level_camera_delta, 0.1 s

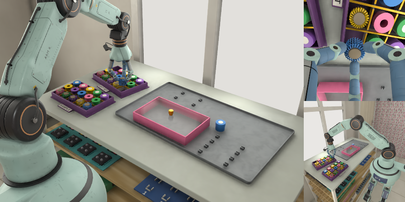R -140 652 1289, -1 100 0, 94 0 34, 33, tips 0 -23 147, 21 13 147, -22 13 147. Base. Camera 737, -1 52 86, 100 2 0

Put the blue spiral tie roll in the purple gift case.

R499509500500500500485t500503499i495497498m503498499 B500500500
